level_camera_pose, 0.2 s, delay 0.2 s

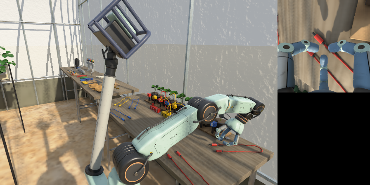R 449 533 800, -58 82 -3, 82 58 5, 23, tips 0 -20 132, 17 10 133, -16 10 133. Base. Camera 561, 0 30 96, 100 1 0
R612633450442582497582558505023t500500500i500500500m500500500 B500500500

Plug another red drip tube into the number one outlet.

R611634450442582497582558504023m499500500
